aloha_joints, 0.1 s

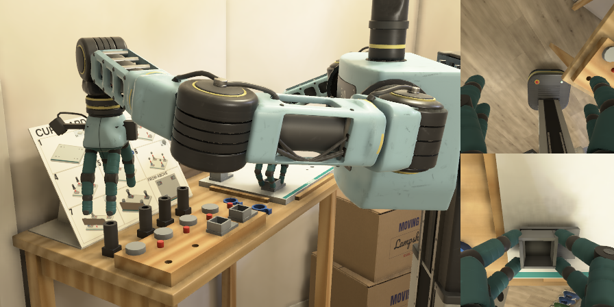R joints 81 120 -105 116 -97 68 -64, 235 -532 16, -1 0 -100, -48 -88 1, 34, tips 19 -24 130, 19 27 131, -19 26 131, -19 -24 130. L joints 97 31 -84 85 -85 99 -35, 513 122 208, 0 0 -100, 0 -100 0, 112, tips 19 66 131, 19 -66 131, -19 -66 131, -19 66 131. Torso joints 739. Base. Camera 263 955 512, 6 -96 -27, -100 -6 0
[1.688, 0.541, -1.475, 1.492, -1.482, 1.734, -0.608, 1.00, 0.019, 0.066, 0.131, 0.019, -0.066, 0.131, -0.019, -0.066, 0.131, -0.019, 0.066, 0.131, 1.407, 2.091, -1.827, 2.029, -1.684, 1.189, -1.122, 0.30, 0.019, -0.024, 0.130, 0.019, 0.027, 0.131, -0.019, 0.026, 0.131, -0.019, -0.024, 0.130, 0.739, 0.000, 0.000, 0.000]

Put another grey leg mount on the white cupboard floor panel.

[1.688, 0.541, -1.475, 1.492, -1.482, 1.734, -0.608, 1.00, 0.019, 0.066, 0.131, 0.019, -0.066, 0.131, -0.019, -0.066, 0.131, -0.019, 0.066, 0.131, 1.402, 2.083, -1.843, 2.022, -1.691, 1.168, -1.120, 0.17, 0.019, -0.002, 0.122, 0.019, -0.011, 0.113, -0.019, -0.011, 0.113, -0.019, 0.011, 0.114, 0.739, 0.000, 0.000, 0.000]
